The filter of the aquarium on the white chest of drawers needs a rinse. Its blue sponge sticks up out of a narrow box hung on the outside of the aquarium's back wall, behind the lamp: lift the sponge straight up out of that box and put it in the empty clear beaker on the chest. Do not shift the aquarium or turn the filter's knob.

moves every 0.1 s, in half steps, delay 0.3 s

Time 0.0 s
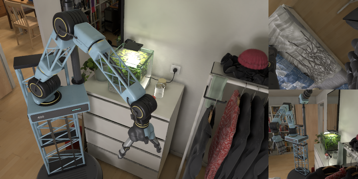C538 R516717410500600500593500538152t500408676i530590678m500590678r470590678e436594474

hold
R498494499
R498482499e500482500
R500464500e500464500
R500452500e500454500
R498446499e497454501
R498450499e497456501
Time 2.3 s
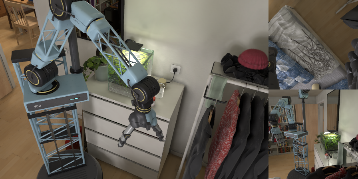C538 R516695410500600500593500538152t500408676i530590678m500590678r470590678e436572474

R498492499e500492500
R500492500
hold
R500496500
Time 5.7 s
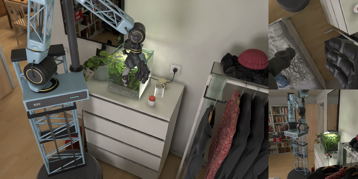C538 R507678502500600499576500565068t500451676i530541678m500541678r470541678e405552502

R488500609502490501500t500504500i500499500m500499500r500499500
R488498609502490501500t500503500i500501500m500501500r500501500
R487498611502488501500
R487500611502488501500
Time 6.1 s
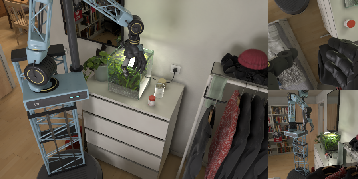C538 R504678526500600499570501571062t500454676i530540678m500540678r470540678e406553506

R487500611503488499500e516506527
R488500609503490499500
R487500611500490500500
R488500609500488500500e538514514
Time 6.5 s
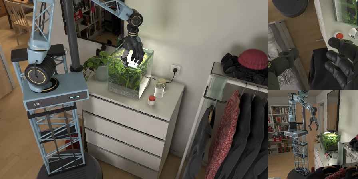C538 R502678550500600499564501577061t500457676i530540678m500540678r470540678e409554511

R488500609502488501500e546516506
R488500608503490499500e551518509
R488500609503488499500e557522512
R485500610502488501500e558526519
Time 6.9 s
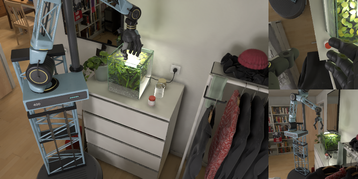C538 R499678574500600499557501582061t500457676i530540678m500540678r470540678e417556515

R488500609502490501500e559528526
R488500609502490501500e561532529
R485500610501488498500e557534538
R487500611501488498500e547536551
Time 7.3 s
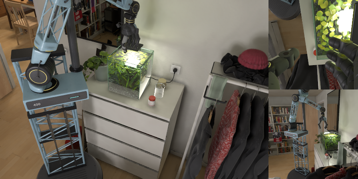C538 R497678598500600499550501586061t500457676i530540678m500540678r470540678e429562519

R487500611502488501500
R487500611502490501500
R488500609501492498500e538542565
R486500608e536546568
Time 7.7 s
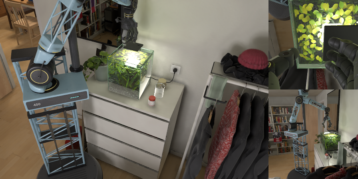C538 R494678622500600499543501590061t500457676i530540678m500540678r470540678e441570530

R486504608
R489516606
R495530599e541568568
R501546585503498499500e562584552
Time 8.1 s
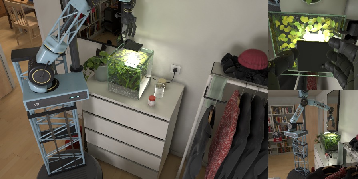C538 R492678645500600499539501592061t500457676i530540678m500540678r470540678e449580546

R508558566e563586539
R509552542e544564528
R504538524e529542514
R499518511e515522505
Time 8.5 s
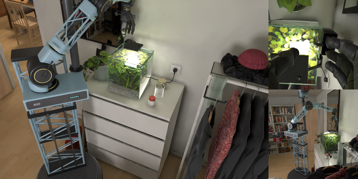C538 R491686666500600499538501592061t500457676i530541678m500541678r470540678e459597559

hold
hold
R498498499500500500500
hold
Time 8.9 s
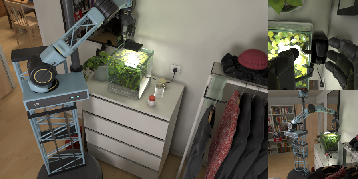C538 R492693671500600500538500592061t500457676i530541678m500541678r470541678e463603561

R500500500t500502500i500498500m500498500r500498500
R502504501t500505500i500495500m500495500r500495500
R502506505t500509500i500491500m500491500r500491500
R501508507t500511500i500489500m500489500r500489500
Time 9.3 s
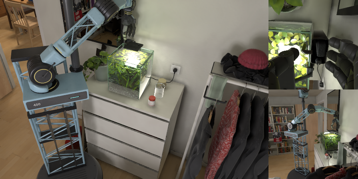C538 R492693671500600500538500592061t500457676i530540678m500540678r470540678e463603561

R501508507t500506499i500497500m500497500r500497500
R501508507t500501500i500499500m500499500r500499500e508512506
R503506508t500502500i500498500m500498500r500498500e512518503
R503508508t500504499e514520502
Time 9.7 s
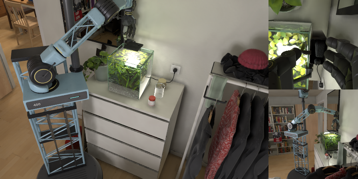C538 R493694672500600500538500592043t500465676i530531678m500531678r470531678e463605562

R504508506t500511498i500494499m500494499r500494499e512518503
R501508507t500502500i500498500m500498500r500498500e506514505
R501508507t500504499i500497499m500497499r500497499e504512506
R501508507t500497501i500501500m500501500r500501500e506512505
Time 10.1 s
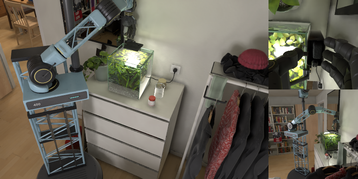C538 R494696674500600500538500592039t500468676i530530678m500530678r470530678e466609563

R502508505e510516503
R501510503e513520502
R501510503e512518499
R499510502e509512500
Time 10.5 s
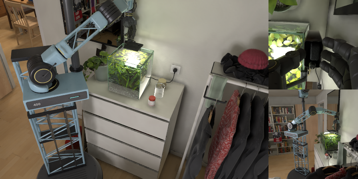C538 R494698675500600500538500592033t500471675i530527677m500527677r470527677e467612564

R499510502
R498510499
R498508499
R500506500
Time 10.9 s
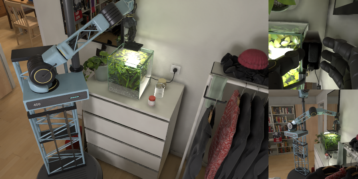C538 R495700676500600500538500592035t500470676i530528678m500528678r470528678e469615565

R500506500
R498498499
hold
hold
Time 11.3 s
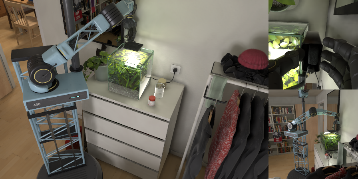C538 R495701676500600500538500592035t500470676i530528678m500528678r470528678e469615565

hold
R500500500
hold
R500498500
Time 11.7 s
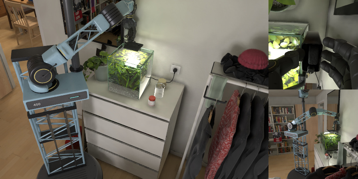C538 R494701676500600500538500592035t500469676i530528678m500528678r470528678e469615565

R500494500
R500494500t500503500i500498500m500498500r500498500
R498496499t500507500i500494500m500494500r500494500
Rt500510500i500491500m500491500r500491500
Rt500512500i500489500m500489500r500489500
Rt500502499i500499500m500499500r500499500
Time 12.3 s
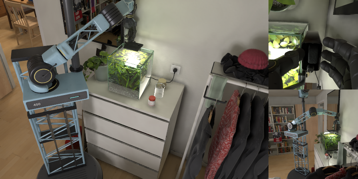C538 R495700676500600500538500592035t500470676i530528678m500528678r470528678e469615565

Rt500509497i500496499m500496499r500496499
Rt500502500i500499500m500498500r500499500
Rt500503501i500496501m500496501r500496501
Ri500497501m500496501r500497501
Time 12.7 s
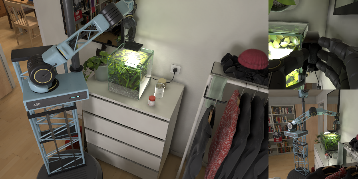C538 R495700676500600500538500592017t500479676i530519678m500520678r470519678e469614565

Rt500502500i500499500m500498500r500499500
Rt500511496i500495498m500493497r500495498
Rt500516493i500492497m500491496r500492497
Rt500512495i500494498m500493497r500494498e505508498
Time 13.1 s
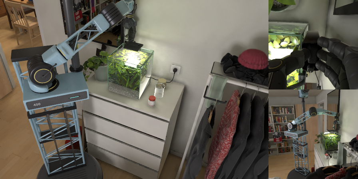C538 R495700676500600500538500592013t500481676i530516678m500518679r470517678e469614565

Rt500507497i500498499m500494498r500497499e516520494
Rt500502500i500501501m500495499e524530492
Rt500500501i500502501m500496499r500501500e526534492
Ri500502501m500497499e526536492
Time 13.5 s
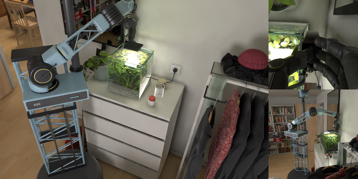C538 R495700676500600500538500592003t500490673i530510676m500516678r470511676e471616564

Rt500500501r500501501e523536493
Rt500499500i500502501m500497500r500501501e522538495
Rm500498500e521540497
Rt500499500e520540496
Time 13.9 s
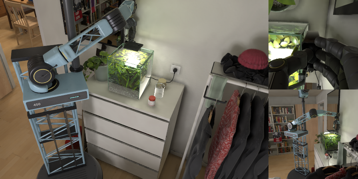C538 R495700676500600500538500592005t500487675i530512677m500516678r470513677e476624562

R498490499
R498476499e500502500
R498462499e495490502
R498456499e492484503
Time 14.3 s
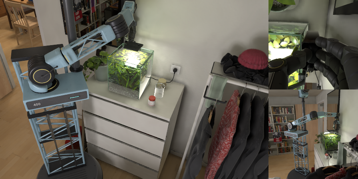C538 R495700676500600500539500592008t500485675i530513677m500516679r470514678e480631561

R500440500e487474505
R498424499t500501500i500501500e483470507
R497406501e475464510
R498396499e472460513
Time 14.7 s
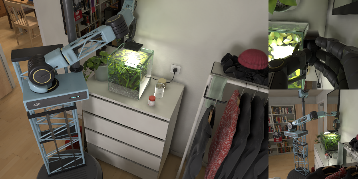C538 R495692676500600500538500592008t500484676i530513677m500516679r470514678e478627562

R498400499e471464515
R498410499e472470517
R500430500
R500450500
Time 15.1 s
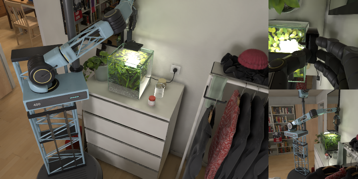C538 R495671676500600500539500592009t500484676i530514678m500516679r470514678e473619564

R500474500
hold
hold
hold
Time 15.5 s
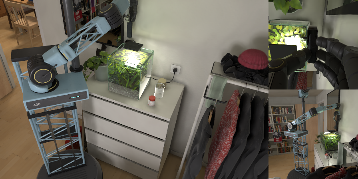C538 R495658676500600500539500592009t500484676i530514678m500516679r470514678e468615567

R509492486
R523482471
R542474449
R556472434e523490451
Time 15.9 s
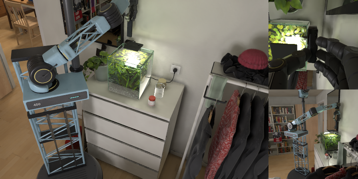C538 R495657675500600500538500592009t500484676i530514678m500516679r470514678e469615566

R568478424500496500500e531494440
R573488417500492500500e533496436
R574496416500484500500e530498432
R574498416499478502500e527502435
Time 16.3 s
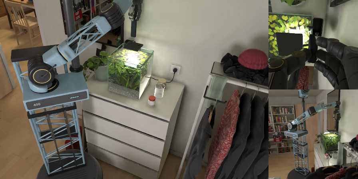C538 R507652662500600500537500593009t500484676i530514678m500516679r470514678e473612555

R574498416499476502500e525502439
R575500416500476500500e524504441
R574502416500476500500e514496442
R574504416498476499500e506490445
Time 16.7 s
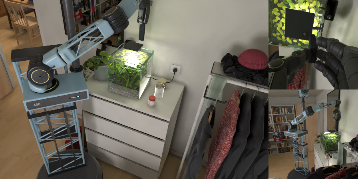C538 R521651646500600500526500597009t500484676i530514678m500516679r470514678e478612544

R571510416498474499500e512498448
R572522419500474500500e519512447
R571538421500476500500e522524444
R567552425501476498500e526528446
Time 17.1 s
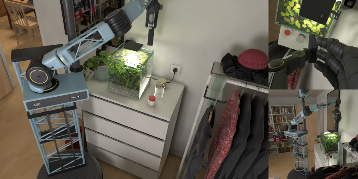C538 R538653625500600500505500600009t500484676i530514678m500516679r470514678e482612529

R555568436500476500500e525536448
R546582446498476499500e523540451
R538596458498476499500e524544458
R527602466500476500500e524548458
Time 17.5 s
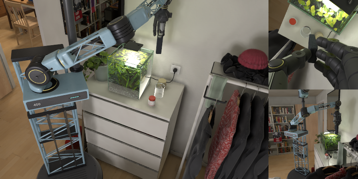C538 R551661611500600501489499599009t500484676i530514678m500516679r470514678e486616520

R518606476501476498500e523550462
R512608484501476498500e521552470
R506610492500476500500e519554478
R502610496500478500500e519554483
